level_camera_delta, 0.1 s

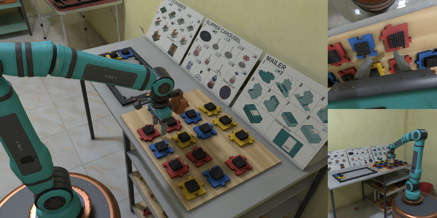R -4 815 877, 0 100 2, -48 -2 88, 58. Camera 893, 1 63 77, 100 -2 0

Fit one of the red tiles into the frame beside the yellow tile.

R532500423498501499500
